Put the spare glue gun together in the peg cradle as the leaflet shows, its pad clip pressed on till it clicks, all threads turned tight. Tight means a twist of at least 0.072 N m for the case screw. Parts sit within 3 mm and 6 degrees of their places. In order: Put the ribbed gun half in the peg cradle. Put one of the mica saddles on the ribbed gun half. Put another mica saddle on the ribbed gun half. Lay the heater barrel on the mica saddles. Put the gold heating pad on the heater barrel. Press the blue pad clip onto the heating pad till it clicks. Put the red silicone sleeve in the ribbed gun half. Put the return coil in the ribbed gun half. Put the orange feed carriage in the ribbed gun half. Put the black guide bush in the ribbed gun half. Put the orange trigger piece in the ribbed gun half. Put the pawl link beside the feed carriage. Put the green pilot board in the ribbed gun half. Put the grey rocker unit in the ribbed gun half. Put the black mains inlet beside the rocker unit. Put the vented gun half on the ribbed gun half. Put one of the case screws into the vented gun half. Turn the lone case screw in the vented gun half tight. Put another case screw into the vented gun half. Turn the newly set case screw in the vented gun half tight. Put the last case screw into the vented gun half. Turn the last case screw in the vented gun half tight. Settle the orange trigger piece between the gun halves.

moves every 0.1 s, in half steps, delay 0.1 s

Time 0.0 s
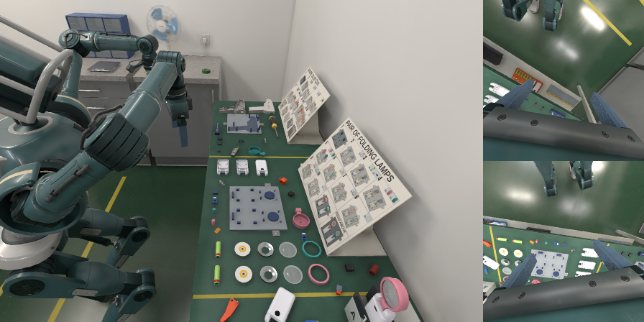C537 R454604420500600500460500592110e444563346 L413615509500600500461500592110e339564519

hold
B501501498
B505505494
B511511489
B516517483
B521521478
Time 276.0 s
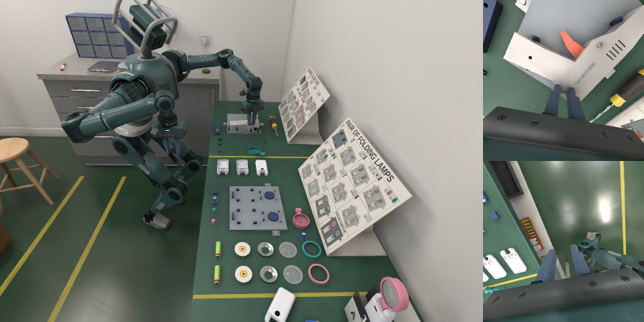C537 R438645453501600501400501506029e366611439 L519662544500600500587500550015e485597610

L500500500500390500500
L500500500500390500500
L500500500500390500500e495488496
L500500500498390499500
L500500500498390499500
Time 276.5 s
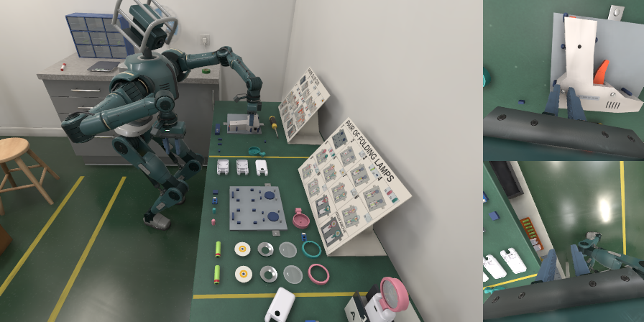C537 R438645453501600501400501506029e366611439 L519662544500600500501500600015e484593609

L500500500500390500500e494486492
L500500500500388500500
L498500499500388500500e492484491
L500500500499388502500
L501500498500390500500
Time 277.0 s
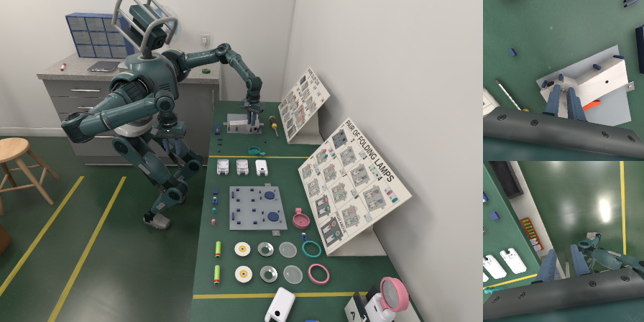C537 R438645453501600501400501506029e366611439 L519662544500600500414500551015e482590607

L500500500500398500500e492484491
L500500500498436499500
L500500500500476500500
L500500500500496500500
L500500500500500500485
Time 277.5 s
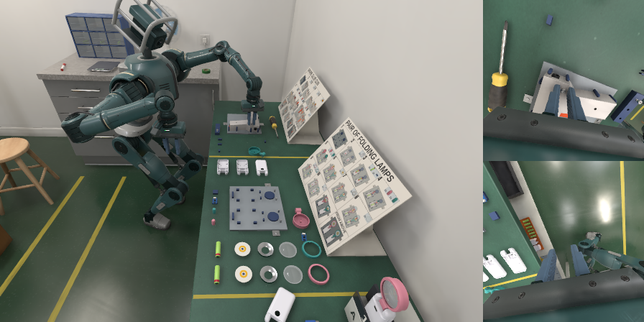C537 R438645453501600501400501506029e366611439 L519662544499600500401499483015e481587605

hold
hold
hold
L500500500500508500500
L500500500500548500500
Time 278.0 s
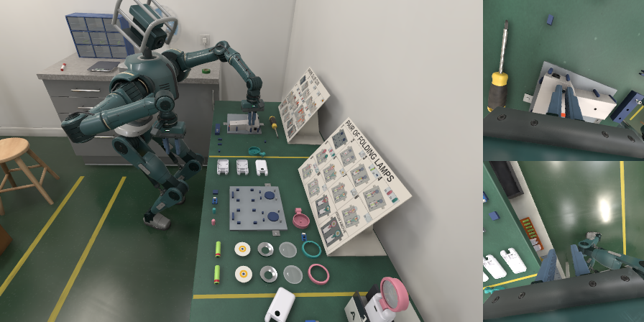C537 R438645453501600501400501506029e366611439 L519662544499600500401499483008e481587605

L500500500500588500500
L500500500500608500500e505510507
L500500500500610500500
L500500500500610500500
L500500500500610500500e506514508
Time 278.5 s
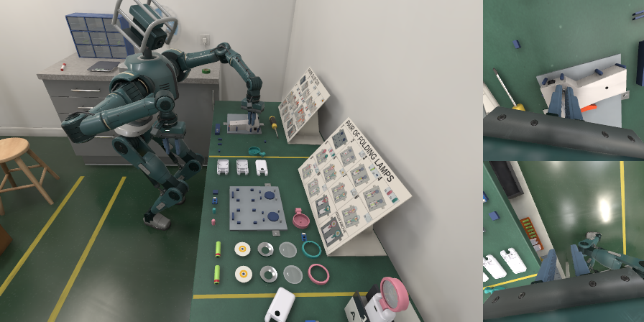C537 R438645453501600501400501506029e366611439 L519662544500600500417500556008e482590607

L500500500500612500500
L500500500500612500500
L500500500500610500500e505510504
L500500500500610500500
L498500499500610500500
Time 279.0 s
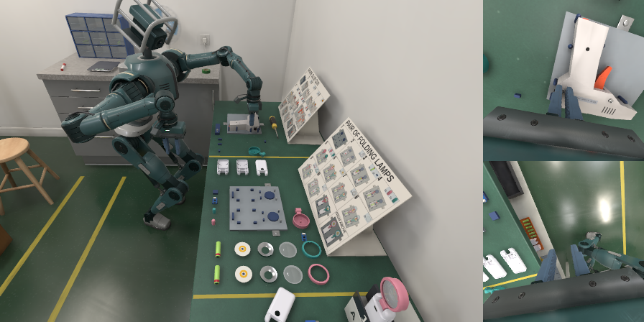C537 R438645453501600501400501506029e366611439 L519662544500600500506500600008e484594609

L500500500500612500500e503510503
L500500500500612500500
L500500500500610500500
L500500500500610500500e503508500
L500500500500610500500
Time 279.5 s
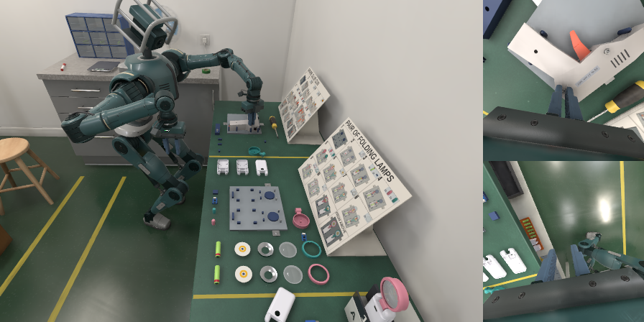C537 R438645453501600501400501506029e366611439 L519662544500600499589501545008e485597610

L500500500501610498500
L500500500501612498500e502508501
L500500500500612500500
L500500500500610500500
L500500500500612500500e502506501
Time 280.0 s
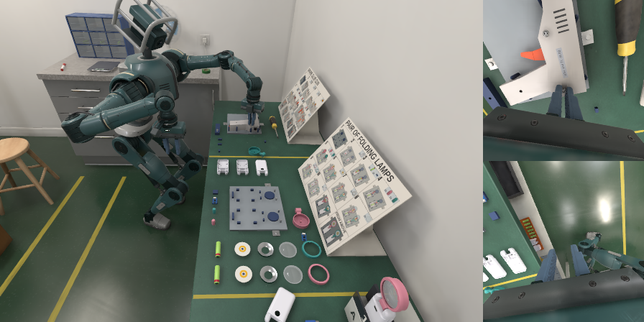C537 R438645453501600501400501506029e366611439 L519662544500600500584500446008e485600611

L500500500500612500500
L500500500500610500500
L500500500500610500500e501504498
L500500500500610500500
L500498500500610500500
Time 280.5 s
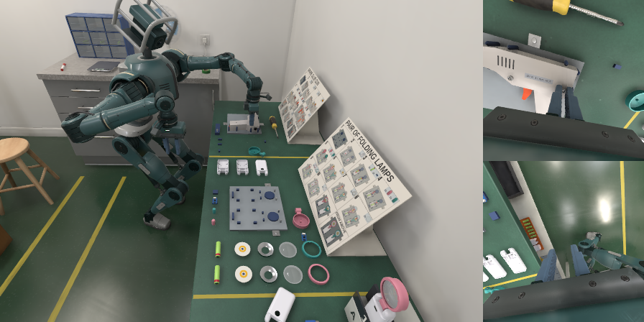C537 R438645453501600501400501506029e366611439 L519662544500600500496500400008e486602611

L500498500500610500500e500504503
L500500500500604500500
L500500500500566500500
hold
hold
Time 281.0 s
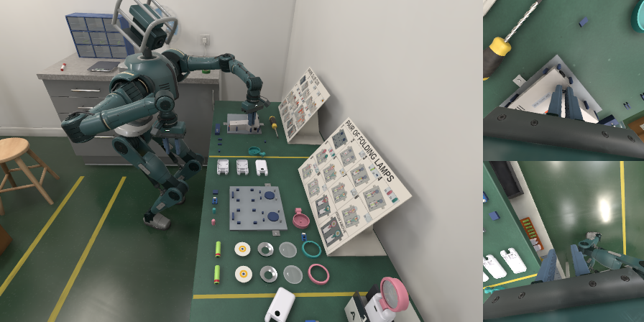C537 R438645453501600501400501506029e366611439 L519662544500600500419500441008e486603611

hold
L500500500500500500510
L500500500500500500507
hold
hold
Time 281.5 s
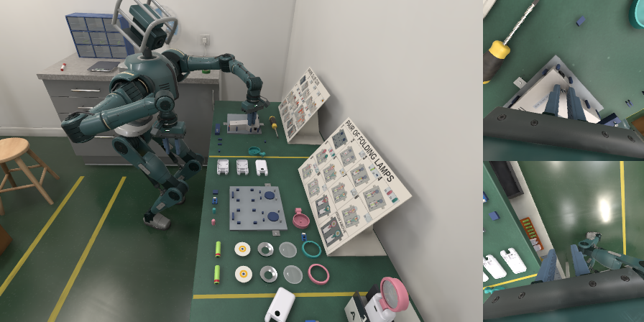C537 R438645453501600501400501506029e366611439 L519662544500600500418500442015e486604611

L500500500500476500500
L500500500500432500500e498492499
L500500500500400500500
L500500500500390500500
L500500500500388500500e498492499
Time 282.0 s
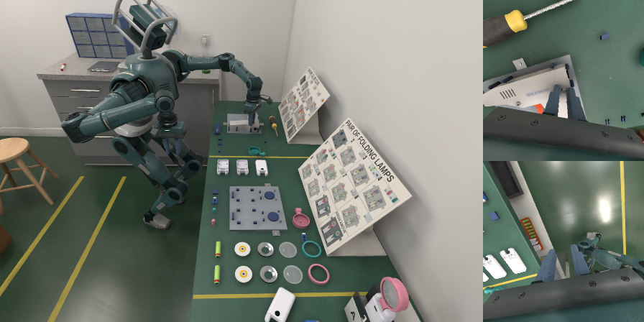C537 R438645453501600501400501506029e366611439 L519662544500600500460500408015e486603611

L500500500500388500500
L498500499500390500500
L498500499500390500500e497490500
L500500500500388500500
L500500500500388500500e497486497
